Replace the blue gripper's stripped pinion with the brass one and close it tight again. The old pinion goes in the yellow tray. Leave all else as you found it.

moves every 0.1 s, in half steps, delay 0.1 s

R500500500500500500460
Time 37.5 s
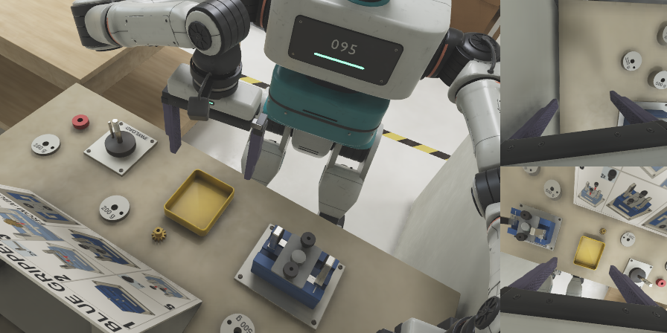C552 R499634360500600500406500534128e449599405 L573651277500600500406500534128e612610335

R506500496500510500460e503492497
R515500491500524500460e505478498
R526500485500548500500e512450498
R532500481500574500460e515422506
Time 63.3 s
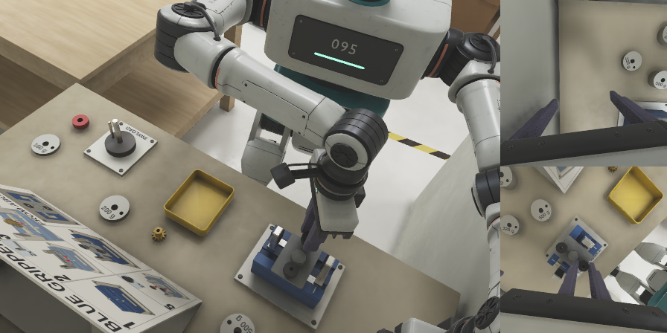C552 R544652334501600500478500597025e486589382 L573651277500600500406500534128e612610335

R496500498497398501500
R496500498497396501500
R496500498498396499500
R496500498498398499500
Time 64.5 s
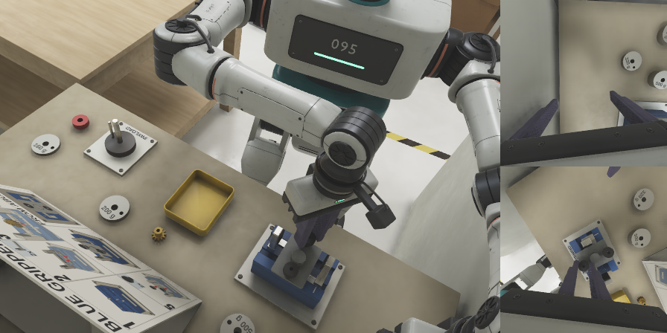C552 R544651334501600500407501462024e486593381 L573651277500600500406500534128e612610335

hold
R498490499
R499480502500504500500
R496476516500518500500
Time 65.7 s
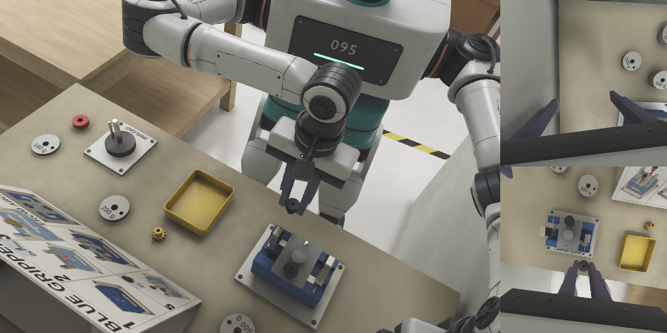C552 R534647349500600500423500564024e470586390 L573651277500600500406500534128e612611335

R456514512500594500500
R455516505501594498500
R455520499501594498500
R458526496502594501500
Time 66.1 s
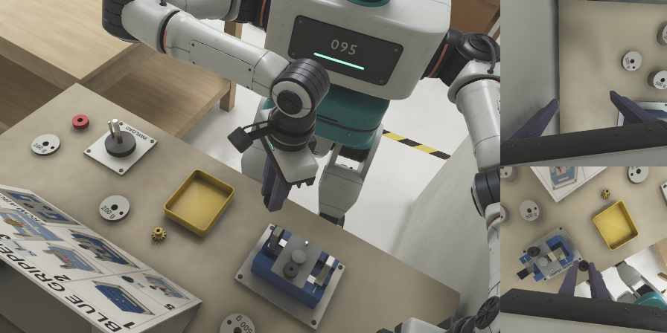C552 R523650351501600500493500600024e462585395 L573651277500600500406500534128e612611335

R464530494502594501500
R471536492500594500500e486500512
R477542493500590500500
R485544494499572502500
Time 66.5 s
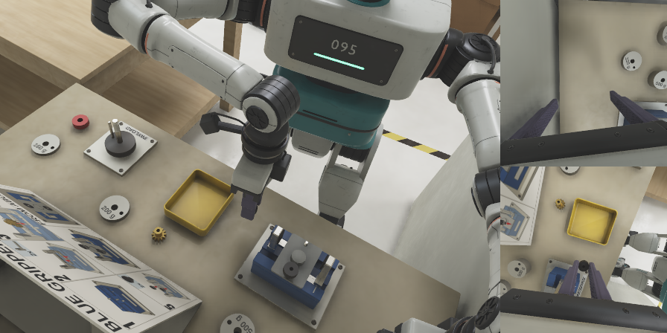C552 R517657349500600500552500585024e459586397 L573651277500600500406500534128e612611335

R491546496500550500500
R494540498498526499500
R498530499
R500520500
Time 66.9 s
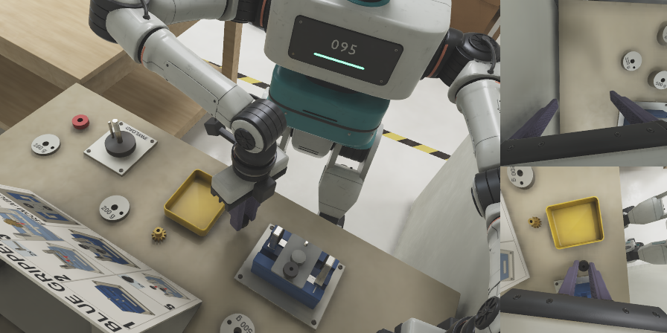C552 R515667348500600500577500564024e459589397 L573651277500600500406500534128e612611335

R500514500500500500515
hold
hold
hold
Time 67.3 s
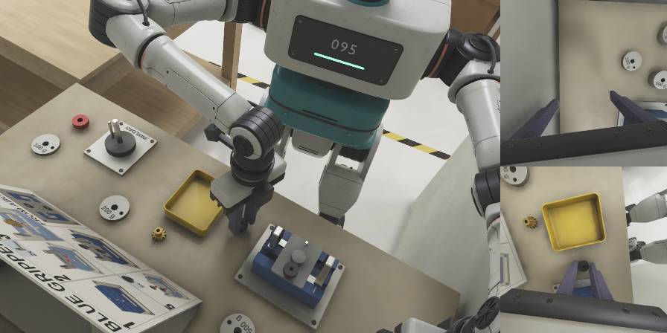C552 R515669348500600500577500564039e458590397 L573651277500600500406500534128e612611335

hold
hold
R500488500
R500472500
R500450500
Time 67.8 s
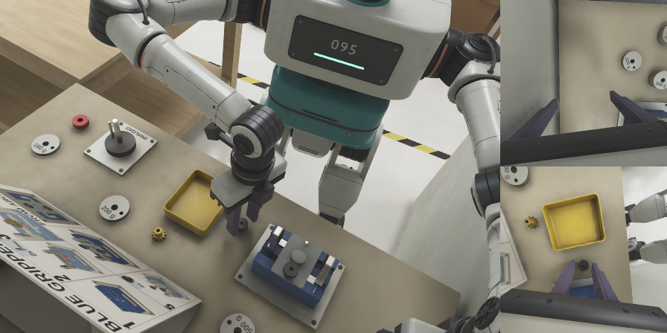C552 R515666348500600500577500564039e458589397 L573651277500600500406500534128e612611335

R500434500
R500428500502502501500
R501432498502508501500
R504442495500526500500e514464504
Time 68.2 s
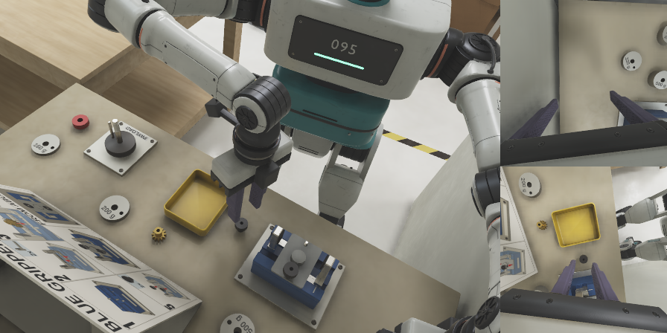C552 R516650348500600500580500560039e460582399 L573651277500600500406500534128e612611335

R506448490500550500500e519462501
R512454481500572500500e528466494
R517460475500588500500e535468489
R520468467502594501500e541470485
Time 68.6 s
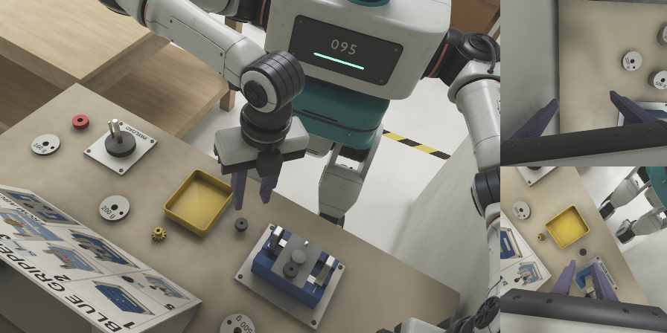C552 R518641345500600500599500516039e465575398 L573651277500600500406500534128e612611335

R522474462500596500500
R526482459500596500500
R527488457500596500500
R527494455500596500500
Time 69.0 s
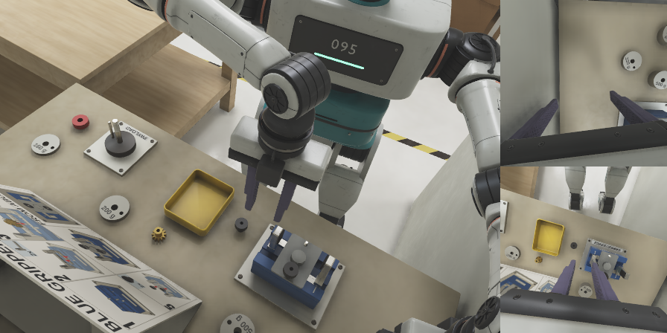C552 R524636336500600501584500446039e476570394 L573651277500600500406500534128e612610335

R527496455498596499500
R527500455497596501500
R529504456500594500500
R528510458500594500500
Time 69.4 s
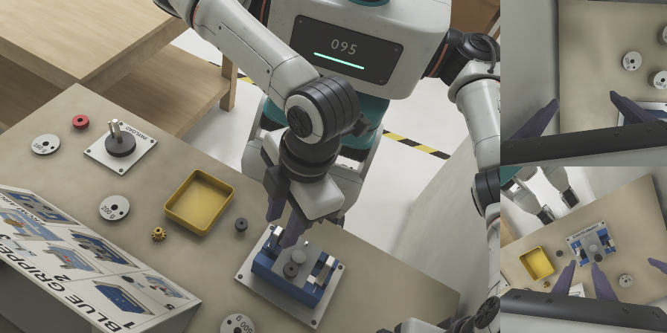C552 R530636326500600500526500404039e488570388 L573651277500600500406500534128e612610335

R525520461500592500500
R519530469498576499500
R514538478498556499500
R506532490500530500500
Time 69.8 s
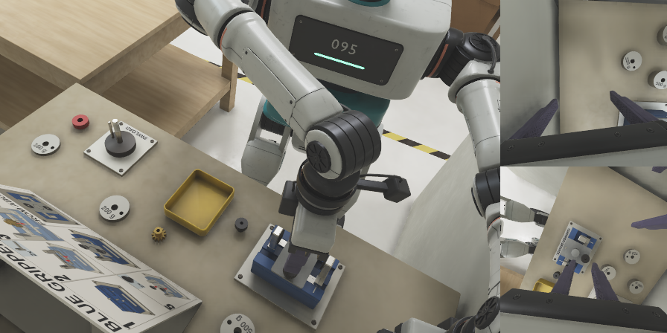C552 R535642319500600500469500405039e497574384 L573651277500600500406500534128e612610335

R502522496500510500500
R498510499
hold
hold
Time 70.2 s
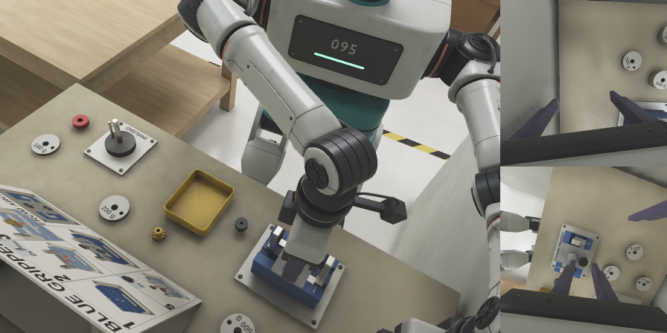C552 R535645319500600500465500406039e497575384 L573651277500600500406500534128e612610335

hold
hold
R502510501
R502520501499500502500
R500528500
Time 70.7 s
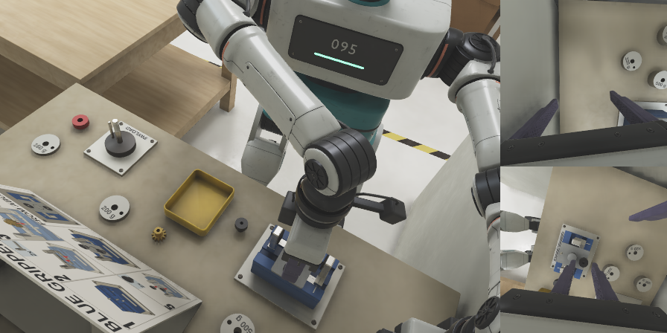C552 R535647319500600500465500406039e497575384 L573651277500600500406500534128e612610335

R500528500
R500522500
R500516500
hold
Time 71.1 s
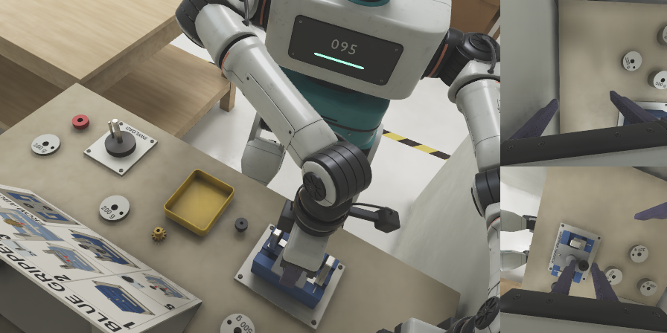C552 R535652319500600500465500406039e496577383 L573651277500600500406500534128e612610335

hold
R500500500500500500460
hold
hold
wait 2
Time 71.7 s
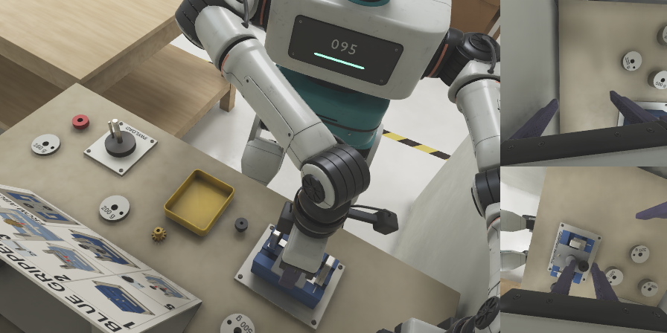C552 R535653319500600500465500406025e496577383 L573651277500600500406500534128e612610335

hold
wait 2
R500500500500456500500
R500500500500410500500e494508498
R500500500500396500500
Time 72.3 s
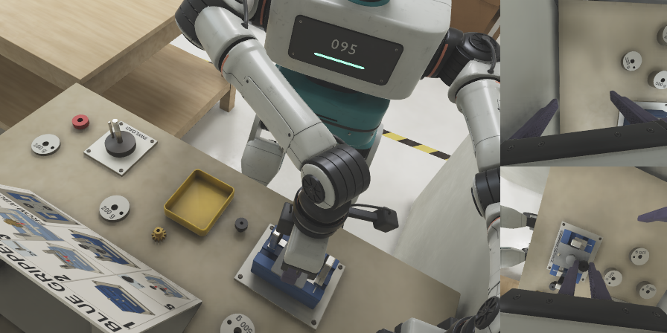C552 R535653319500600500487500401024e496578383 L573651277500600500406500534128e612611335

R500500500500396500500
R500500500500394500500
R500500500500394500500
R500500500500394500500
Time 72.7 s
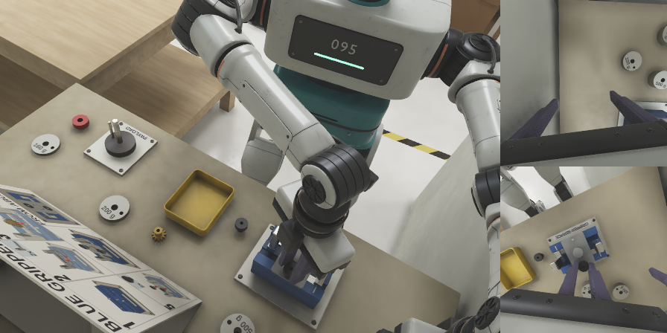C552 R535653319500600500563500422024e494581382 L573651277500600500406500534128e612610335

R500500500500394500500
R500500500500394500500
R500500500500394500500
R500500500500394500500
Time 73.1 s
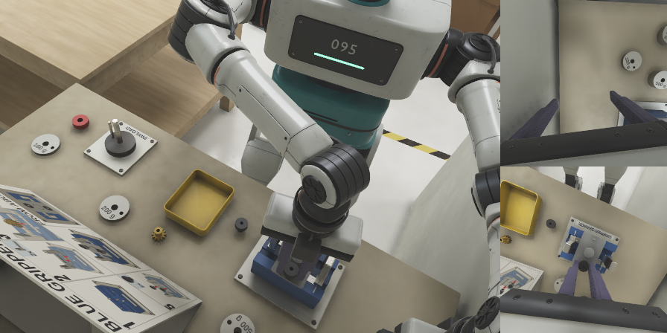C552 R535652319500600500600500491024e492584381 L573651277500600500406500534128e612610335

R500500500500394500500
R500500500500394500500e498506499
R498500499500394500500
R498500499500394500500
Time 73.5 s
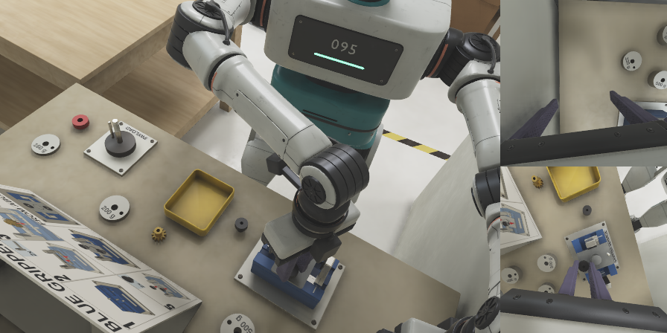C552 R535652319500600500568500573024e492586381 L573651277500600500406500534128e612611335

R498500499499394502500
R498500499499394502500
R498500499500394500500
R498500499500396500500
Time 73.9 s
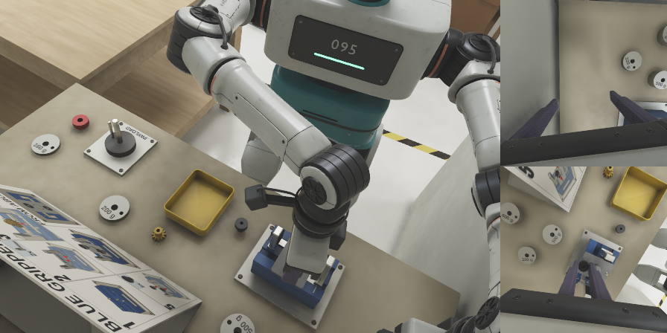C552 R535652319500600500504500600024e492588380 L573651277500600500406500534128e612611335

R498500499499394502500
R498500499499394502500
R498500499500394500500
R498500499500394500500
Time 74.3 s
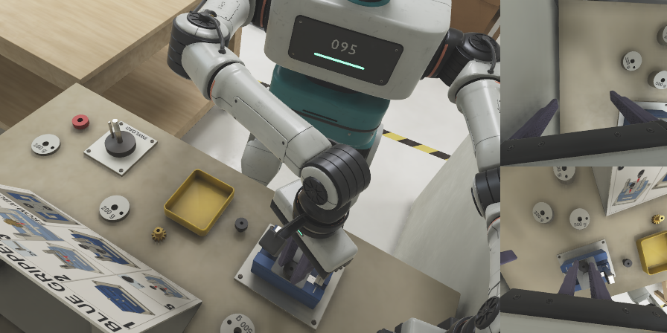C552 R535652319500600500431500573024e491590380 L573651277500600500406500534128e612611335

R498500499498394499500
R498500499498394499500
R498500499500402500515e499498502
R498500499500440500509
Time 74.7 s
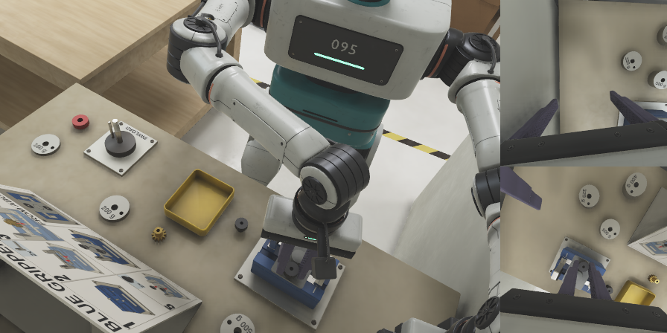C552 R535652319500600500400500501024e491591380 L573651277500600500406500534128e612611335

R498500499500478500500
hold
hold
hold
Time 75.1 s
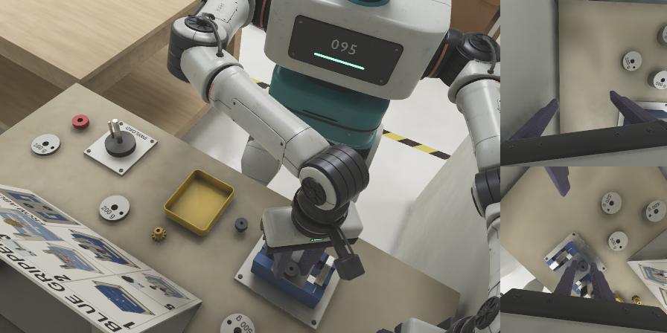C552 R535652319500600500401500483033e491591380 L573651277500600500406500534128e612611335

R502500501498508499500
R502500501500548500500
R500500500500588500500
R502500501500606500500
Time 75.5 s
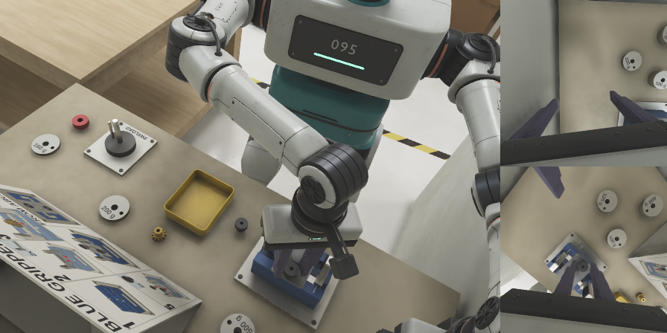C552 R535652319500600500400500508033e491590380 L573651277500600500406500534128e612611335

R500500500500610500500
R500500500500610500500
R501500498500608500500
R500500500501608498500
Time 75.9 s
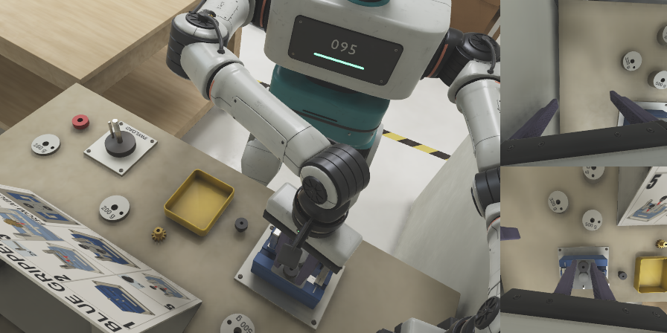C552 R535652319500600500438500579033e491589380 L573651277500600500406500534128e612611335

R500500500501610498500
R500500500500610500500
R500500500500610500500
R500500500500608500500e503484503
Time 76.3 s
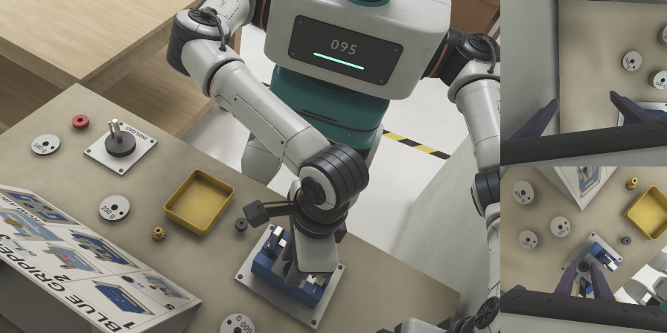C552 R535652319500600500517500599033e492588380 L573651277500600500406500534128e612611335

R500498500500608500500
R500498500500610500500
R500500500500610500500
R500500500500610500500
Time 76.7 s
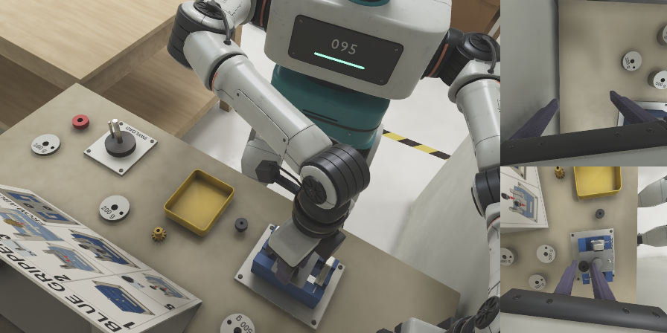C552 R535652319500600500584500554033e492585381 L573651277500600500406500534128e612610335

R500500500500610500500
R500500500500608500500
R500500500500608500500
R502500501500610500500
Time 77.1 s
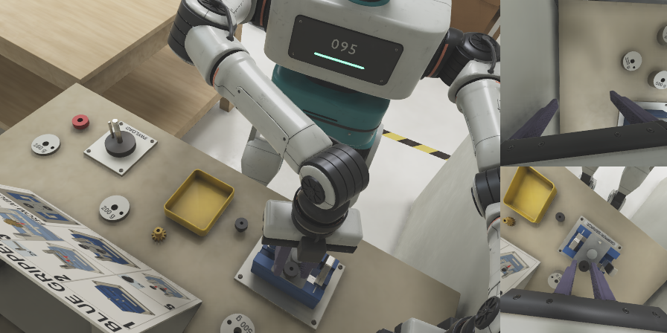C552 R535652319500600500597500474033e493583381 L573651277500600500406500534128e612610335

R502500501500610500500
R500500500500608500500e509482504
R498500499500608500500
R500500500500610500500
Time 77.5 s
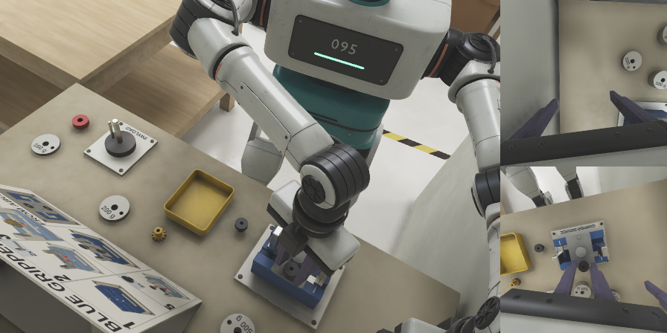C552 R535652319500600500546500411033e495579382 L573651277500600500406500534128e612610335

R500500500500610500500
R500500500500610500500
R500500500500602500500
R500500500500562500500
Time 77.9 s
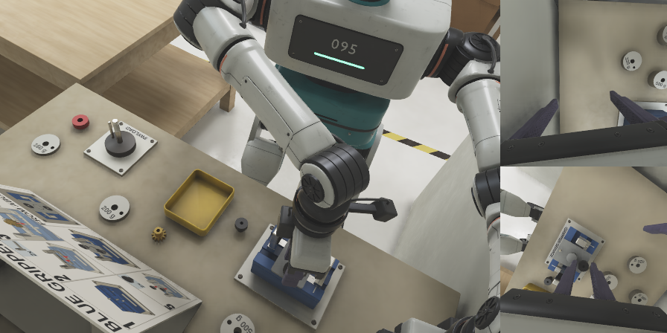C552 R535652319500600500466500406033e496577383 L573651277500600500406500534128e612610335

R500500500500522500500
hold
R500500500500498500467
hold
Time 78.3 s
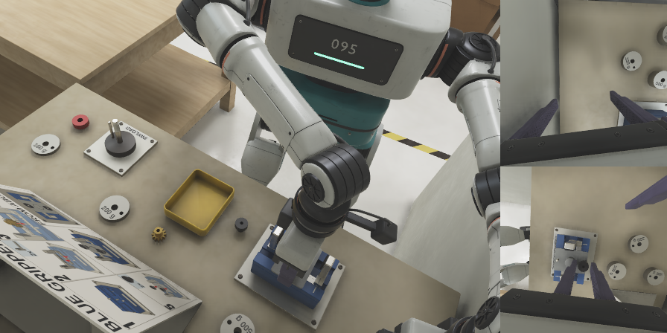C552 R535652319500600499449499414033e497576383 L573651277500600500406500534128e612610335

hold
hold
hold
hold
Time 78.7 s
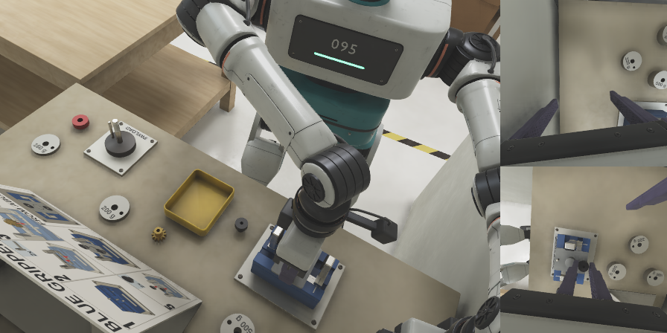C552 R535652319500600500450499414025e497576383 L573651277500600500406500534128e612610335

hold
hold
R500500500500454500500
R500500500500408500500
R500500500500392500500
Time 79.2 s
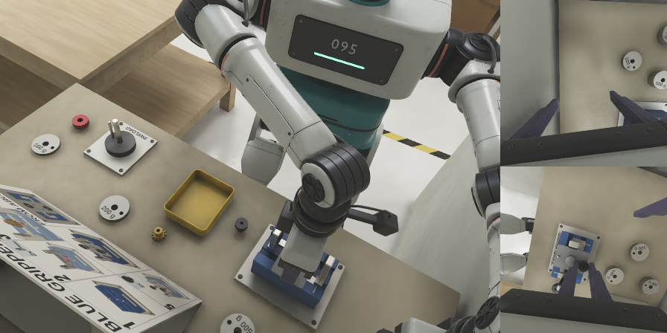C552 R535652319500600500481500402025e496578383 L573651277500600500406500534128e612610335

R500500500500392500500
R500500500500392500500
R500500500500390500500
R500500500500390500500
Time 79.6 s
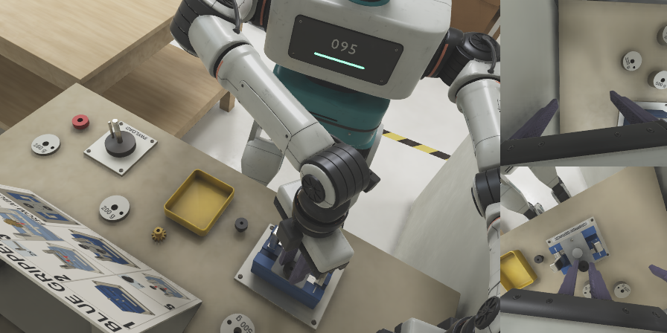C552 R535652319500600500560500420025e494581382 L573651277500600500406500534128e612610335

R498500499500390500500
R498500499500390500500e498506499
R500500500499392502500
R500500500499392502500
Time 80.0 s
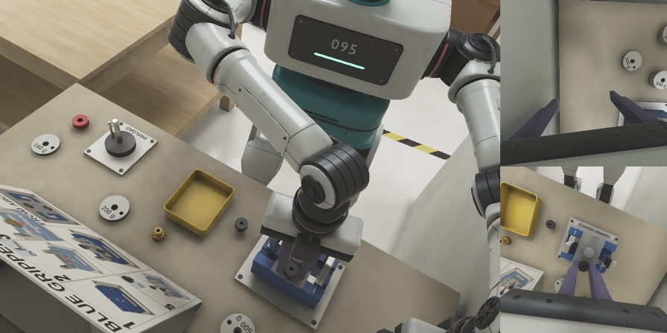C552 R535652319500600500599500490025e493583381 L573651277500600500406500534128e612611335

R500500500500390500500
R498500499500390500500
R498500499500390500500
R498500499500390500500
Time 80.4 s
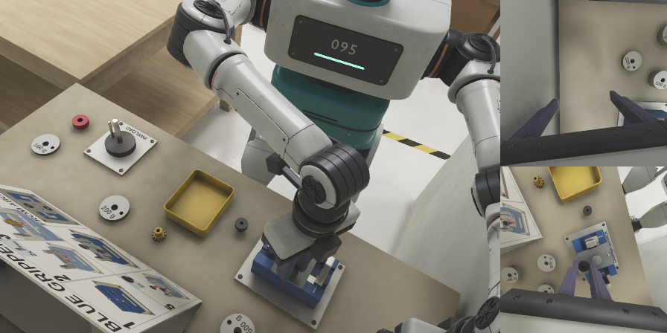C552 R535652319500600500567500575025e492586381 L573651277500600500406500534128e612611335

R498500499500390500500
R498500499499392502500
R498500499499392502500
R498500499500390500500
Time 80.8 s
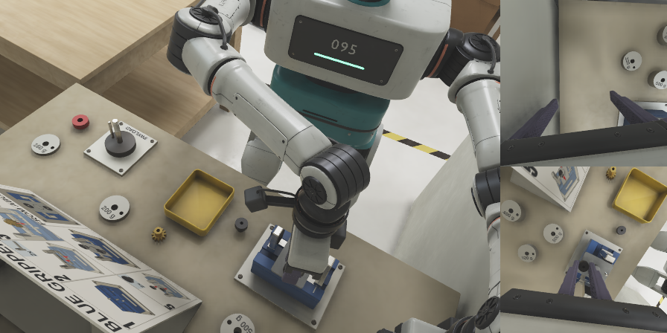C552 R535652319500600500501500600025e492588380 L573651277500600500406500534128e612611335

R498500499500390500500
R498500499498390499500
R498500499498390499500
R498500499500392500500
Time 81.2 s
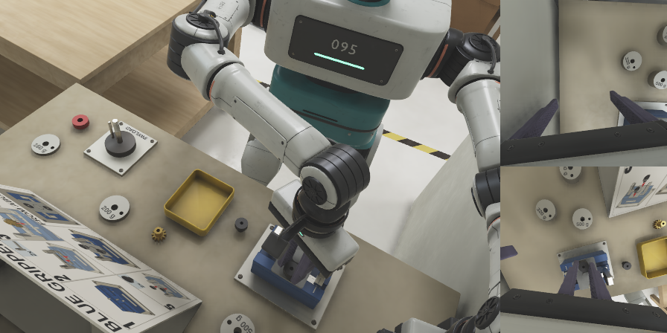C552 R535652319500600500420500559025e491590380 L573651277500600500406500534128e612611335

R498500499500392500500
R498500499498390499500e495498502
R498500499498398499514
R498500499500436500508
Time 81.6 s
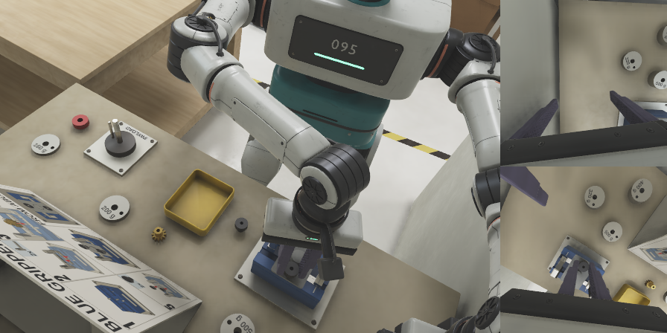C552 R535652319500600500400500493025e491591380 L573651277500600500406500534128e612611335

hold
hold
hold
hold
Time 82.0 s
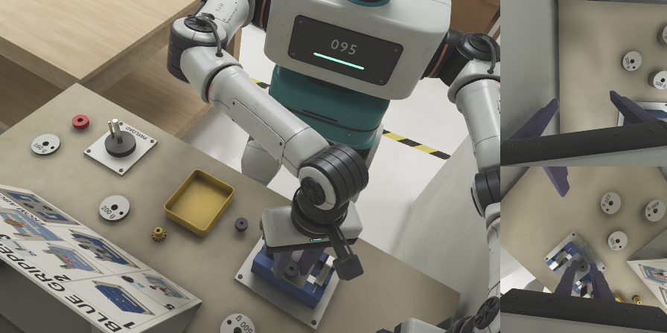C552 R535652319500600500401500484033e491591380 L573651277500600500406500534128e612611335

R502500501500508500500
R502500501500546500500
R502500501500586500500
R502500501500606500500
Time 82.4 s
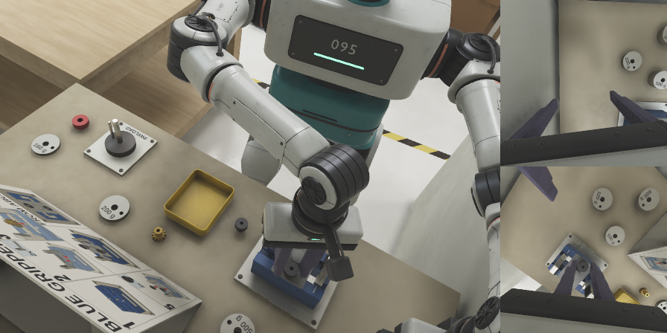C552 R535652319500600500402500518033e491590380 L573651277500600500406500534128e612611335

R500500500500610500500
R500500500500610500500
R500500500500608500500
R500500500500608500500
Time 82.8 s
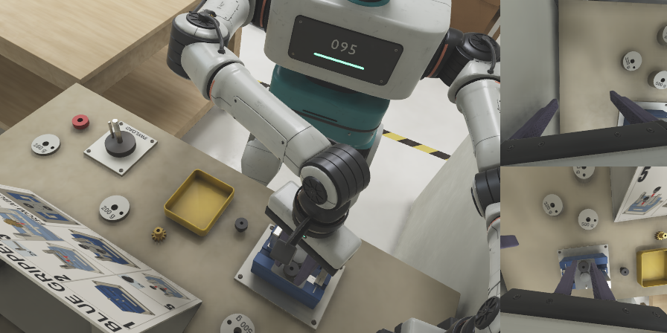C552 R535652319500600500447500585033e491589380 L573651277500600500406500534128e612611335

R500500500500610500500
R500500500500610500500
R500500500500610500500
R500500500498610499500e501484503
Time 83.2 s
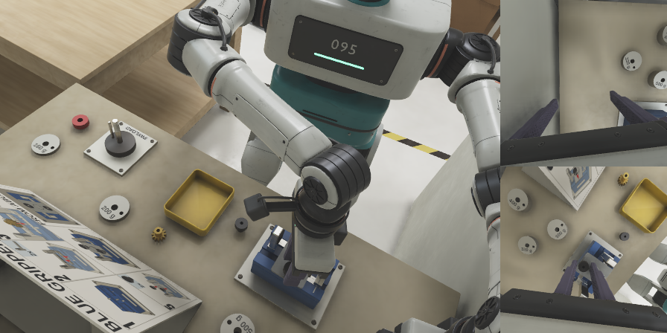C552 R535652319500600500527500596033e492588380 L573651277500600500406500534128e612611335

R500498500498608499500
R500498500500608500500
R500500500501610498500
R501500498500610500500
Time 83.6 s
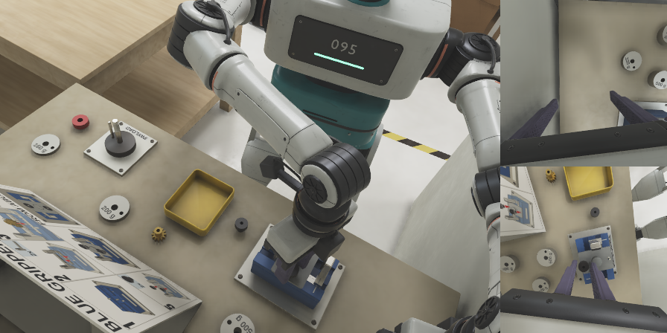C552 R535652319500600500589500545033e492585381 L573651277500600500406500534128e612611335

R500500500500610500500
R500500500500610500500
R500500500500608500500
R500500500500608500500
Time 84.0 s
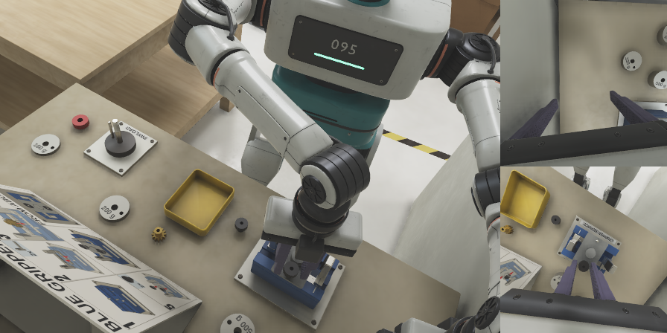C552 R535652319500600500593500464033e493583381 L573651277500600500406500534128e612611335

R500500500500610500500
R500500500500610500500e508482506
R500500500500608500500
R500500500500608500500
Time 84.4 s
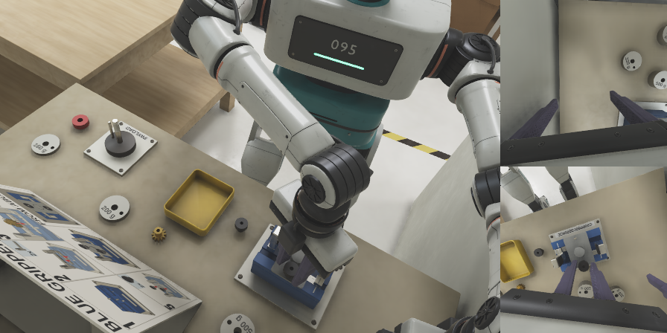C552 R535652319500600500537500407033e495580382 L573651277500600500406500534128e612611335

R500500500500610500500
R500500500500610500500
R500500500500602500500
R500498500500562500500
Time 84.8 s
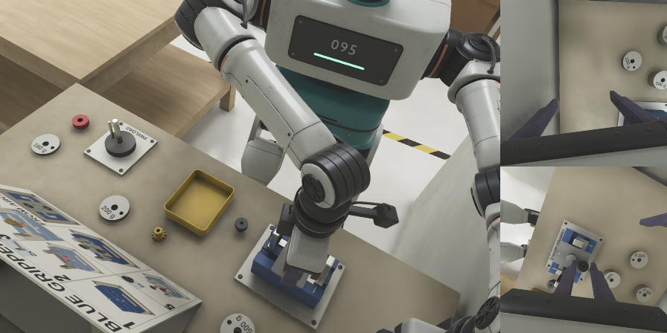C552 R535652319500600500458500409033e496577383 L573651277500600500406500534128e612611335

R500500500500522500500
hold
R500500500501500498467
hold
